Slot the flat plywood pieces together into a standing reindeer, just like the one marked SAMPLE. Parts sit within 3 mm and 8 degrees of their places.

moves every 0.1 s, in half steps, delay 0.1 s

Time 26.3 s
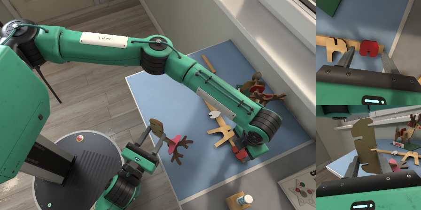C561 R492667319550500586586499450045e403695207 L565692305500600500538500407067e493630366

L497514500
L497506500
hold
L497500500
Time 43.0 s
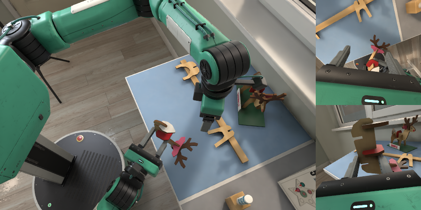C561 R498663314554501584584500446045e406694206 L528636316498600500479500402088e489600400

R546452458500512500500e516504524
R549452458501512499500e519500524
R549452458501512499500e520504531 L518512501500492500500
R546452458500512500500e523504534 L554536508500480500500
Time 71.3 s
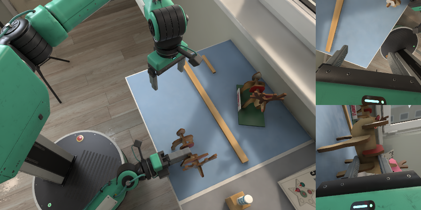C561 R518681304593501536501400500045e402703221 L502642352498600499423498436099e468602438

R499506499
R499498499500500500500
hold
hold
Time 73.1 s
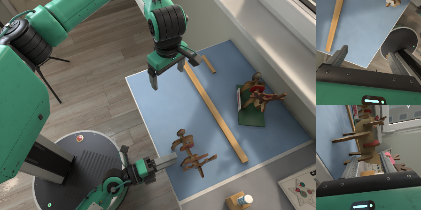C561 R504680298593501536500400500055e389704212 L502642352498600499423498436099e468602438

R455444484
R456442485e501484467
R460448486e505484472
R467456488e504488479
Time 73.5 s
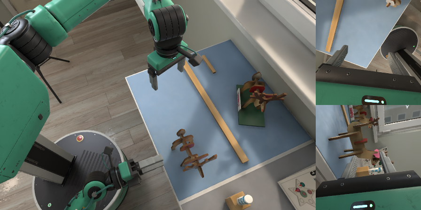C561 R494669294593501536501400500055e389701206 L502642352498600499423498436099e468602438

R474466492e503492486
R482476493e503492489
R487486496
hold
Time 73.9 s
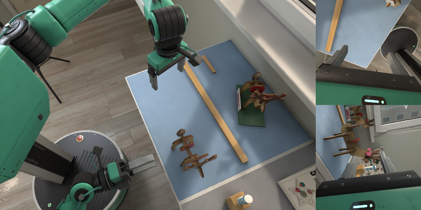C561 R489663293593501536501400500055e389700203 L502642352498600499423498436099e468602438

hold
hold
hold
hold
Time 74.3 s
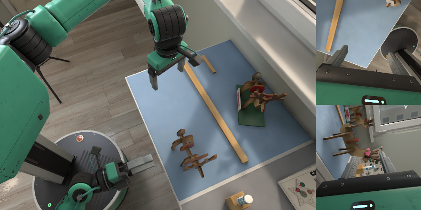C561 R489662293593501536501400500055e389700203 L502642352498600499423498436099e468602438

hold
hold
hold
hold
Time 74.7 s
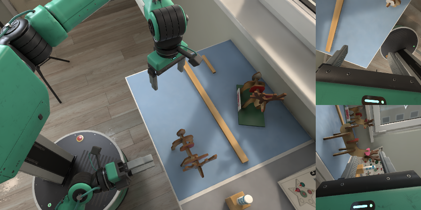C561 R489662293593501536501400500055e389700203 L502642352498600499423498436099e468602438

done
